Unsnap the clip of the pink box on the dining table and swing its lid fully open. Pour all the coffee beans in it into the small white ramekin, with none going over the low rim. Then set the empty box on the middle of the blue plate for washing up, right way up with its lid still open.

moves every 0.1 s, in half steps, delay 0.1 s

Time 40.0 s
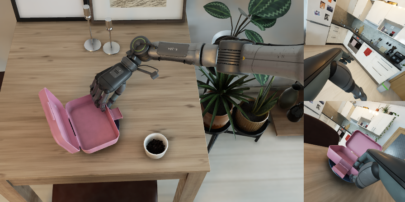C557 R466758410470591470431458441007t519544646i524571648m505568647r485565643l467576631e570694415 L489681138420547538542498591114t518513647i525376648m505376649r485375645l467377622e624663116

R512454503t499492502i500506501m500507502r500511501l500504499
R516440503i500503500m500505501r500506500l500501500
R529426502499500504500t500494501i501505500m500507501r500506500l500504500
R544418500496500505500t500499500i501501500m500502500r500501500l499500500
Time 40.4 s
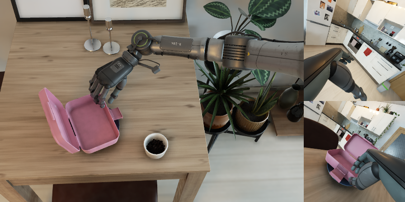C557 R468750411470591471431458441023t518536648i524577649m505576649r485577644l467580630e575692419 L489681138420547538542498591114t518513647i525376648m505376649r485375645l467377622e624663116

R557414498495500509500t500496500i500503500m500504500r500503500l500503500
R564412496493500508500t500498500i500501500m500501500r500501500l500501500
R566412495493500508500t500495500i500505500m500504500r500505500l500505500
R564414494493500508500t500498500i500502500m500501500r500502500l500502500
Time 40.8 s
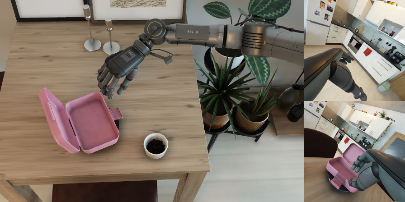C557 R477735410466589469433454442030t518532648i525580649m505580649r485580644l467582630e590687428 L489681138420547538542498591114t518513647i525376648m505376649r485375645l467377622e625663116

R556426496495500509500t500496500i500504500m500504500r500505500l500504500
R542444498496498507500t500494500i500506500m500507500r500506500l500506500
R525466499t500490500i500509500m500510500r500509500l500509500
Rr500507500l500507500
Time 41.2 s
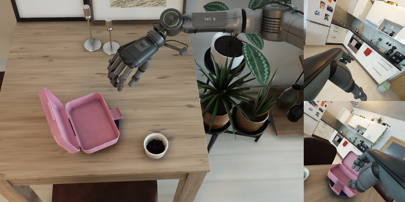C557 R486722410462587467435450442042t518526648i525587649m505586649r485586644l467589630e603678437 L489681138420547538542498591114t518513647i525376648m505376649r485375645l467377622e624663116

Ri500503500l500504500
hold
hold
hold
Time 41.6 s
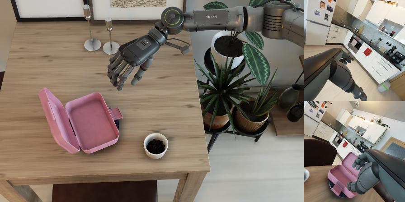C557 R487721410462586467436450443053t518520648i525592649m505591649r485592644l467594630e604676438 L489681138420547538542498591114t518513647i525376648m505376649r485375645l467377622e624663116

hold
hold
hold
hold
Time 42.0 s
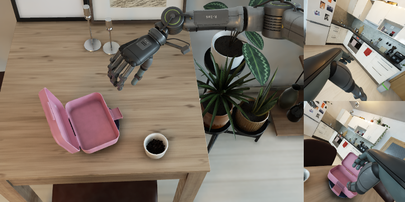C557 R487721410462586466436450443053t518520648i525592649m505591649r485592644l467594630e604676438 L489681138420547538542498591114t518513647i525376648m505376649r485375645l467377622e624663116

hold
hold
hold
hold
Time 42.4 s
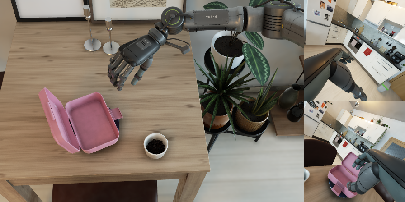C557 R487721410462586466436450443053t518520648i525592649m505591649r485592644l467594630e604676438 L489681138420547538542498591114t518513647i525376648m505376649r485375645l467377622e624663116

done
